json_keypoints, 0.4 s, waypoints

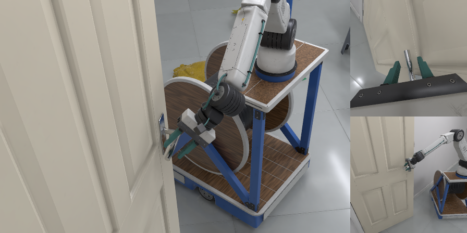R 347 -802 1029, -45 -59 -68, -65 -31 69, 46. Camera 1045 -1490 1978, -54 54 -64, 75 66 -7
{"arm": {"points": [400.8, -731.3, 1110.3, 368.7, -791.5, 1006.3, 325.8, -811.6, 1051.9]}}

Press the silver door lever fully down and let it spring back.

{"arm": {"points": [389.3, -748.4, 1092.2, 344.1, -814.8, 1002.2, 327.3, -822.7, 1020.1]}}
